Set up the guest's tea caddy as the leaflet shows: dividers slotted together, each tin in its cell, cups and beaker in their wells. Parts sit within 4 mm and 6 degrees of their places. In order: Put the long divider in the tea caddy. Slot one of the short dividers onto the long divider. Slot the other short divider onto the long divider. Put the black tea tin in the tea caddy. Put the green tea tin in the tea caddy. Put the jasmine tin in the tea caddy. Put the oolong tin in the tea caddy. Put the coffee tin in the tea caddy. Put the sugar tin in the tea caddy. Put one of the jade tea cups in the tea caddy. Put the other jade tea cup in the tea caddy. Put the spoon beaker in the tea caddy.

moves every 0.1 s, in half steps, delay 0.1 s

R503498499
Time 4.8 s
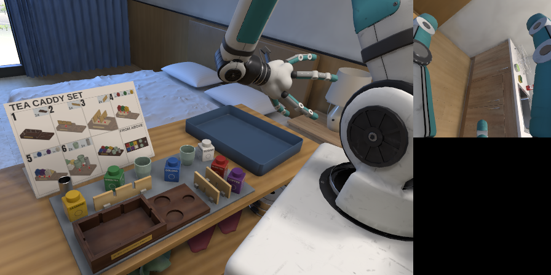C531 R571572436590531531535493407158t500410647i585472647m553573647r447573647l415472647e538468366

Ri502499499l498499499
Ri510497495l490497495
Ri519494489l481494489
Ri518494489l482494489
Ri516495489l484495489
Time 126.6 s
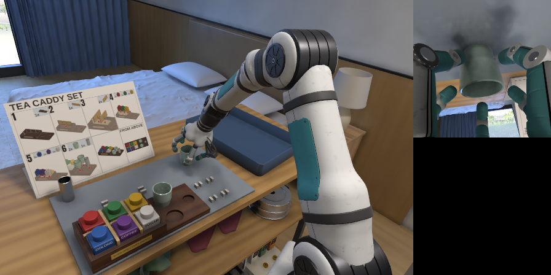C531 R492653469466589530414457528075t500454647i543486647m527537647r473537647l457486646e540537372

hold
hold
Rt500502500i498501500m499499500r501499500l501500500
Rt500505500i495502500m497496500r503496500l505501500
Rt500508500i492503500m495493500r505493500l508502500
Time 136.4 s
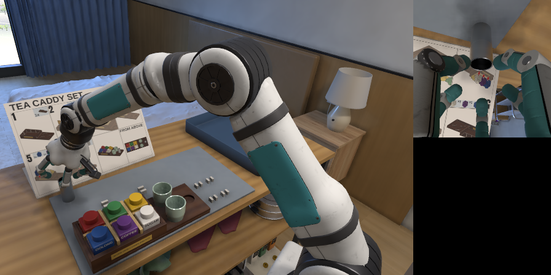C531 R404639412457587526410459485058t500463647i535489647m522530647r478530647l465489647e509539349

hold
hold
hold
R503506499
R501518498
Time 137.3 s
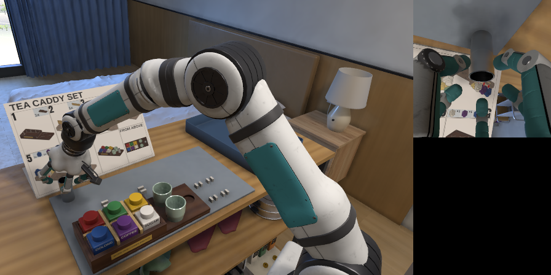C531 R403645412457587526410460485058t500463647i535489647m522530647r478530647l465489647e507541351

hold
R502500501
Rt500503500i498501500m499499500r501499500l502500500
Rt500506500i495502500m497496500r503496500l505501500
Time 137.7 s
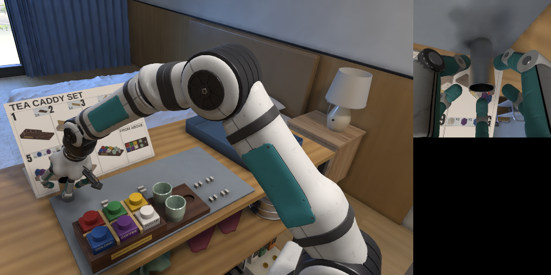C531 R404648412457587526410459485058t500463647i535489647m522530647r478530647l465489647e506542351

Rt500509500i492503500m495493500r505493500l508503500
Rt500511500i490503500m494491500r506491500l510503500
Rt500511500i489504500m493490500r507490500l511504500
Rt500506500i495502500m496494500r505494500l507502500
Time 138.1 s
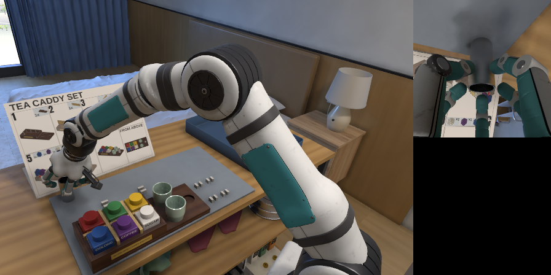C531 R404648412457587526410459485036t500475647i525492647m516522647r484522647l474492647e506542351

Rt500501500i494502500m497496500r502498500l506502500
Rt500508497i491503496m494492496r506493496l508503496
Rt500518490i477507487m485480486r514481487l522507487
Rt500526484i468510477m479472476r520473478l533511476
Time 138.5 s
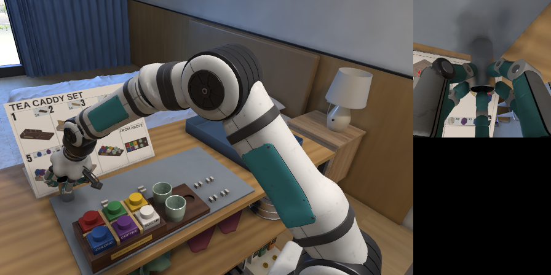C531 R404648412457587526410459485031t500478647i522493647m515520648r486519646l477493647e506542351

Rt500521487i472508481m481474479r516477482l529510480
Rt500518489i473508482m482476481r516477483l526509482
Rt500518490i473507482m481475480l526510482
Ri471508481m480475479r517475482l527511482
Rt500519489i471508480m479474478r517475481l527511481
R502498501
R502484501
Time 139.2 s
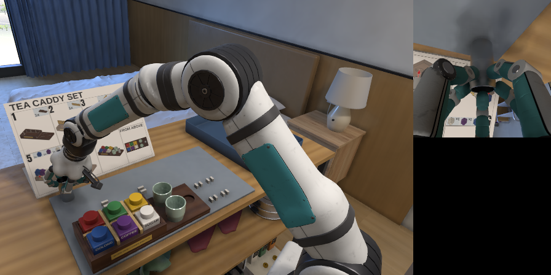C531 R404648412457587525410459485029t500480645i521494646m515519647r487519646l479492646e506542351

R504466501
R506436500t500518490i473507482m479475479l527512481
R515414500
R539408502
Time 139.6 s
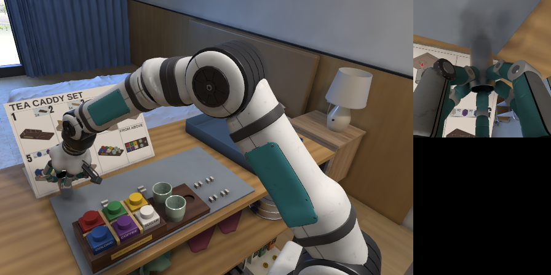C531 R404641412457587526410459485028t500481645i520495646m515518647r487519646l479492646e509539350

R565422501m478476478l526513481
R587448502499498502500
R601474505501498503500t500517491i474506483m478476479l526513482
R608490504501498503500
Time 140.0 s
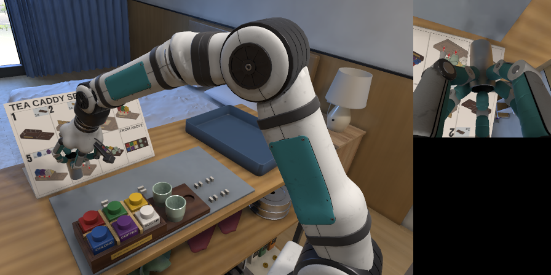C531 R416625413456586525410459485028t500481645i520495646m515519647r487519646l479493646e521529345

R608496503499496502500
R608498503m478477480r516476482l525514482
R608498503500498500500t500516491i475506484m478478480
R608498503499498502500
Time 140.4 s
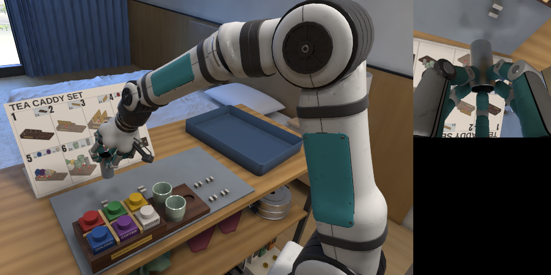C531 R440624413454585525411457483029t500481645i520495646m515519647r487519646l479493646e536522339

R610500503499498502500
R610500503500498500500i476506485m478479481r515476483l524513483
R608500503500496500500
R608498503
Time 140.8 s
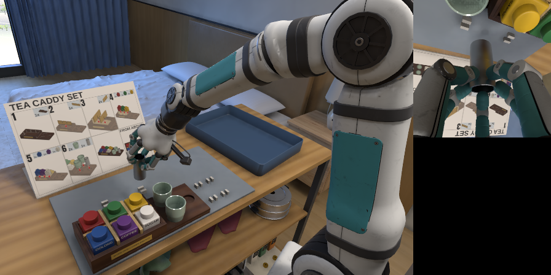C531 R463624414452584524412456481029t500481645i520495646m515519647r487519646l479493646e549518331

R608502503501498503500
R604516501t500515492i476505486m478478480l524514483
R596532503500498500500
R570556503
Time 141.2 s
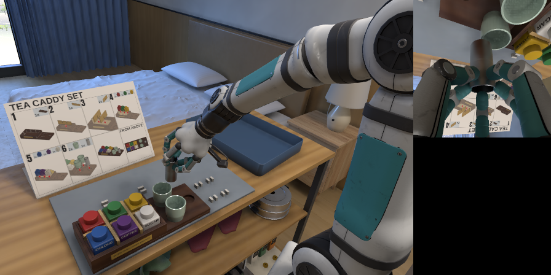C531 R489626414450583524414454479029t500481645i520495646m515519647r486519646l478493646e557517323

R546574502500498500500
R523566501
R508544500t500514492i477504486m478479480l523515483
R503520499
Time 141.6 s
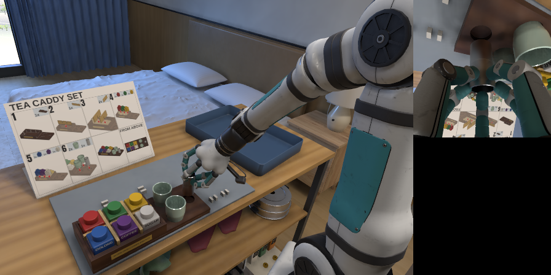C531 R497639415449583523414453478029t500481645i520495646m515519647r486519646l478493646e554518331

hold
Rm477478479r516476482l525515482
hold
hold
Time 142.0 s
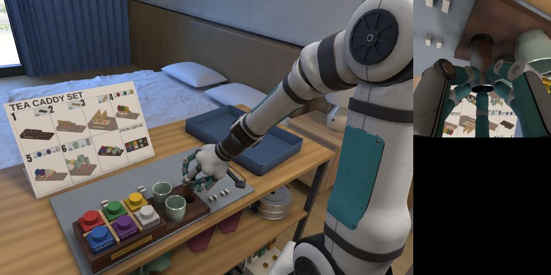C531 R497641414450583523414454478029t500481645i520495645m515519647r486519646l478493646e554518332

hold
R500500500
R498500499
hold
Rt500514493m476479479r516475481l525516481
hold
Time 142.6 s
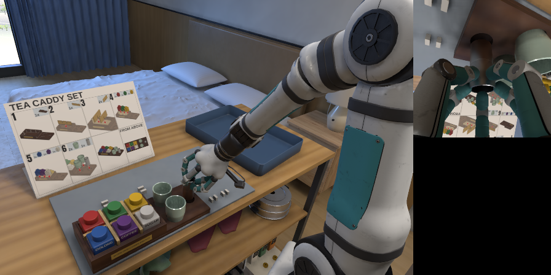C531 R497641414450583523414454478029t500481645i520495645m514519647r486519646l478493646e554518332

hold
R502498501499500497500i478503487l524516482
R503496499497500495500
R503496499495500494500
R503498499495500496500t501513493i479503488r516476482l523516483
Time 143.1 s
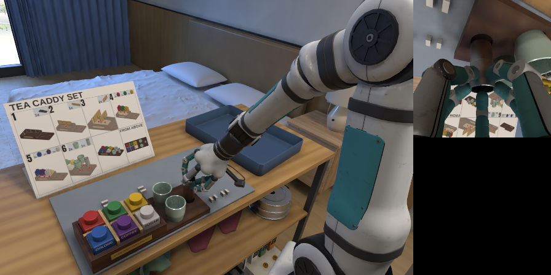C531 R497641414452585522413456479029t500480646i520495645m514519647r486519646l478493646e554518332

hold
R502498501
hold
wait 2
R501502498
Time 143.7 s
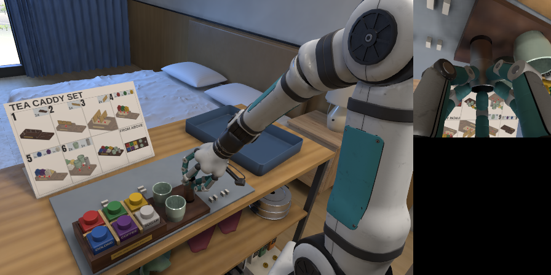C531 R497641414453586520412456480029t500480646i520495645m514519647r486519646l478493646e554518332

R501506498t501512494i479502489m475479479l523517483
R501510498
R500510500
R500510500
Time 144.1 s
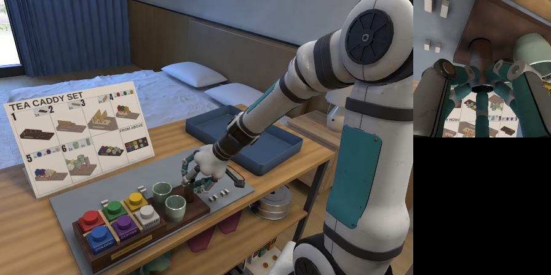C531 R497643414453586520412456480029t500480646i520495646m514519647r486519646l478493646e553518334

R502508501
R503508499
R503506499i481502490m475480479
hold
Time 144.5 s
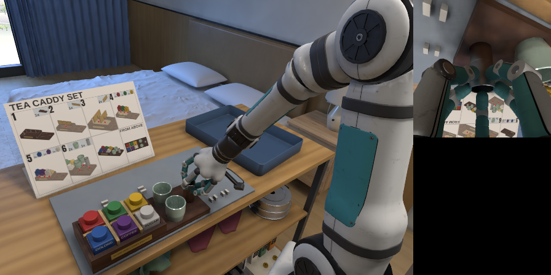C531 R497645414453586520412456480029t500480646i520495646m514519647r486519646l478493646e553519335

Rt501511495
Ri481501490
Rl523518483
R500500500t500509496i486501493m484482486r512481487l519510488
Rt500503499i495500498m493494496r504493497l506505497
Rt500499500i501500500m500501500r500501500l499500500
Rm500501500r499501500
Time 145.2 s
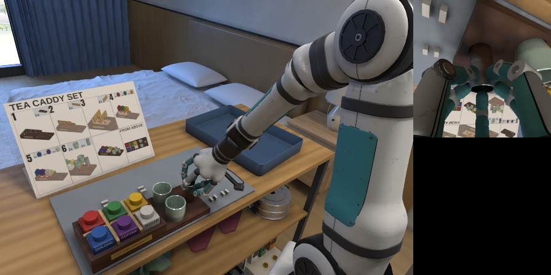C531 R497645414453586520412456480029t500480646i520494646m515519647r486519646l478492647e552519335

Rt500499500i501500500r499501500
Rt500499500i501499500m500500499r499501500l500500499
Rt500497500i503499500m501502499r498503500l498500499
Rt500491500i507497500m503505499r495506500l494498499
Rt500489500i510496500m505508499r493510500l490497500
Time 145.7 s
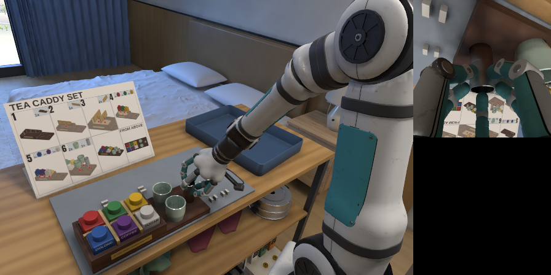C531 R497645414453586520412456480034t500478646i522494646m516522647r485521646l475492646e552519335

Rt500488500i511495501m506508500r493509500l489496501
Rm504505500r496505500l494498501
Rr499501500
R502496501
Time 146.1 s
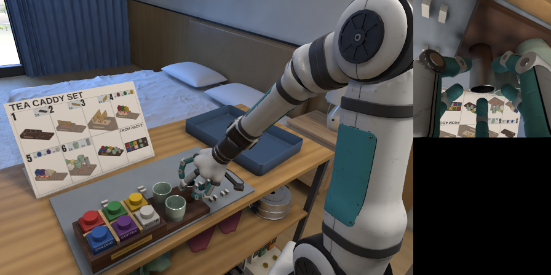C531 R497645414453586520412456480057t500465646i533489646m521529646r478530647l465489647e552519335

R502486501
R503472499i501500500
R503454499
R503440499t500498500i503499500m501502500r499502500l498499500
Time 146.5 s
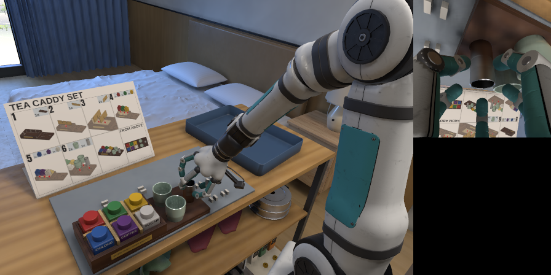C531 R497642414453586520412456480058t500463646i534489647m522530646r478530646l465489647e553518333

R507432498t500494500i506498500m503504500r497505500l495498500
R512428495t500491500i508497500m505507500r495507500l491497500
R519420491t500489500i510497500m506509500r494509500l490497500
R526412489t500489500i511496500m507509500r493509500l489496500
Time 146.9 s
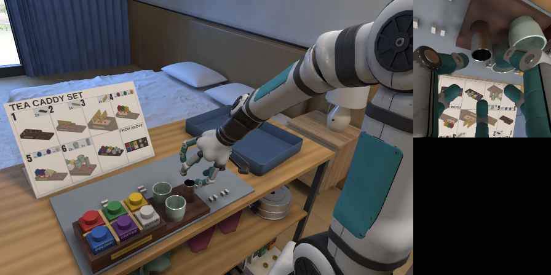C531 R499626413453586520412456480070t500456646i541487647m525535646r475535647l459487647e559517318

R528412490t500489500i511496500m507510500r493510500l489496500
R524422489t500489500i512496500m507510500r493510500l488496500
R517442493t500489500i512496500m507510500r493510500l488496500
R511466497t500489500i512496500m507510500r493510500l488496500
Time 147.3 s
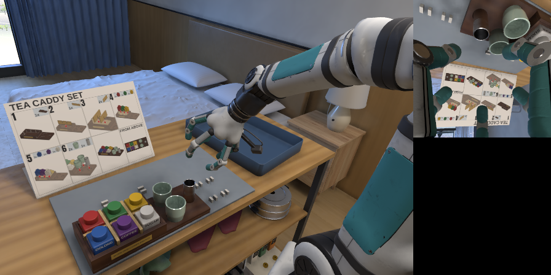C531 R505608411453586521412456480098t500443646i554482647m533546647r467546647l446482647e562518307

R506484500t500489500i511497500m507510500r493510500l489497500
Rt500489500i511497500m507510500r493509500l489497500
Rt500489500i511497499m507509500r493509500l489497499
Rt500488500i511496499m507509500r493509500l489496499
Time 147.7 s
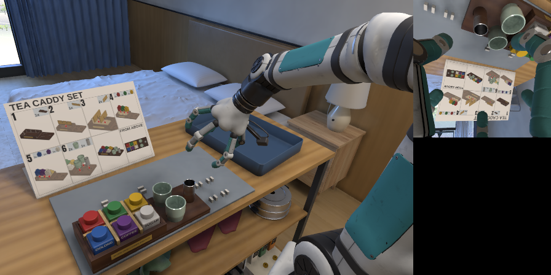C531 R506605410453586520412456480126t500429647i567478647m542558647r459557647l433478647e563518306

Rt500487500i511496500m507509500r493510500l488496500
Rt500489500i511496500m507510500r493510500l488496500
Rt500491500i510497500m506508500r494508500l490497500
hold
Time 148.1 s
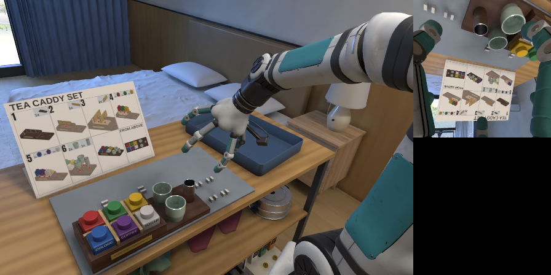C531 R506605410453586520412456480153t500415647i580474647m549568647r451568647l420474647e563518306

hold
hold
hold
hold
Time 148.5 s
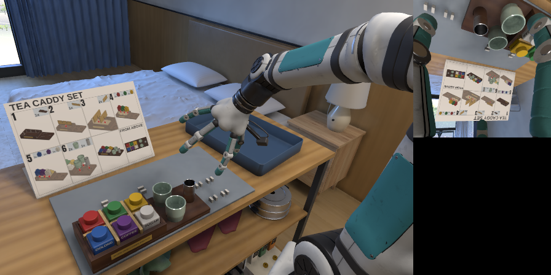C531 R506605410453586520412456480158t500410647i586472646m553573647r447573647l414472647e563518306

hold
hold
hold
hold
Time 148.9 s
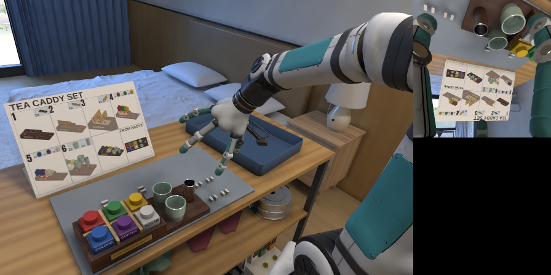C531 R506605410453586520412456480158t500410647i586472646m553573647r447573647l414472647e563518306

hold
hold
hold
hold
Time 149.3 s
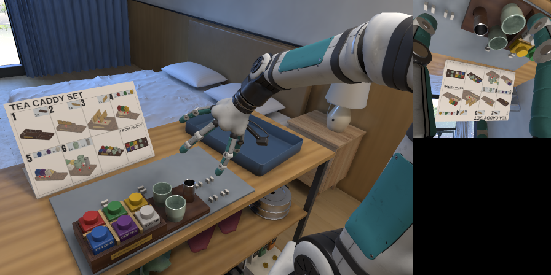C531 R506605410453586520412456480158t500410647i586472646m553573647r447573647l414472647e563518306

done
